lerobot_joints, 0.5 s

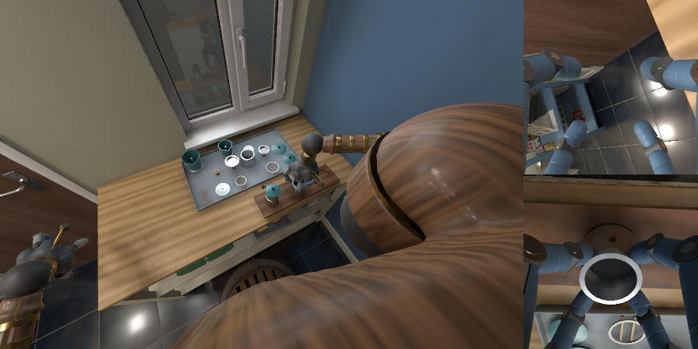R joints 91 80 -121 131 61 -74 1, 404 -421 91, 0 0 -100, 70 72 0, 60, tips 0 -39 179, 39 0 178, 0 41 179, -41 0 178. L joints -68 -49 71 127 11 -73 120, 561 577 155, 59 40 -70, 28 -92 -29, 90, tips 0 55 179, 54 0 179, 0 -55 179, -54 0 179. Torso joints 467. Base. Head -29 57. Camera 96 -35 859, 48 -26 -84, -48 -88 0
{"right_j1.pos": 91.5, "right_j2.pos": 80.1, "right_j3.pos": -121.1, "right_j4.pos": 130.9, "right_j5.pos": 61.0, "right_j6.pos": -74.1, "right_j7.pos": 0.6, "right_grip.pos": 31, "right_thumb_x.pos": 0.0, "right_thumb_y.pos": -39.1, "right_thumb_z.pos": 178.7, "right_index_x.pos": 39.2, "right_index_y.pos": 0.2, "right_index_z.pos": 178.4, "right_middle_x.pos": -0.4, "right_middle_y.pos": 40.9, "right_middle_z.pos": 178.7, "right_ring_x.pos": -40.9, "right_ring_y.pos": 0.5, "right_ring_z.pos": 178.4, "left_j1.pos": -67.9, "left_j2.pos": -49.0, "left_j3.pos": 70.9, "left_j4.pos": 127.0, "left_j5.pos": 10.9, "left_j6.pos": -73.1, "left_j7.pos": 119.8, "left_grip.pos": 46, "left_thumb_x.pos": 0.0, "left_thumb_y.pos": 54.9, "left_thumb_z.pos": 178.7, "left_index_x.pos": 54.4, "left_index_y.pos": 0.0, "left_index_z.pos": 178.6, "left_middle_x.pos": 0.0, "left_middle_y.pos": -54.5, "left_middle_z.pos": 178.7, "left_ring_x.pos": -54.3, "left_ring_y.pos": 0.0, "left_ring_z.pos": 178.6, "t1.pos": 467.1, "forward.pos": 0.0, "left.pos": 0.0, "turn_left.pos": 0.0, "pan.pos": -28.7, "tilt.pos": 56.5}

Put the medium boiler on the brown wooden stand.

{"right_j1.pos": 87.6, "right_j2.pos": 80.3, "right_j3.pos": -119.8, "right_j4.pos": 127.4, "right_j5.pos": 66.9, "right_j6.pos": -77.0, "right_j7.pos": -0.3, "right_grip.pos": 23, "right_thumb_x.pos": 0.0, "right_thumb_y.pos": -22.6, "right_thumb_z.pos": 172.0, "right_index_x.pos": 18.5, "right_index_y.pos": -0.7, "right_index_z.pos": 169.5, "right_middle_x.pos": -0.5, "right_middle_y.pos": 17.9, "right_middle_z.pos": 169.6, "right_ring_x.pos": -18.1, "right_ring_y.pos": 0.2, "right_ring_z.pos": 168.8, "left_j1.pos": -67.9, "left_j2.pos": -49.0, "left_j3.pos": 70.9, "left_j4.pos": 127.0, "left_j5.pos": 10.9, "left_j6.pos": -73.1, "left_j7.pos": 119.8, "left_grip.pos": 46, "left_thumb_x.pos": 0.0, "left_thumb_y.pos": 54.8, "left_thumb_z.pos": 178.7, "left_index_x.pos": 54.2, "left_index_y.pos": 0.0, "left_index_z.pos": 178.2, "left_middle_x.pos": 0.0, "left_middle_y.pos": -54.3, "left_middle_z.pos": 179.1, "left_ring_x.pos": -54.1, "left_ring_y.pos": 0.0, "left_ring_z.pos": 178.2, "t1.pos": 467.2, "forward.pos": 0.1, "left.pos": 0.1, "turn_left.pos": 0.0, "pan.pos": -28.7, "tilt.pos": 56.5}
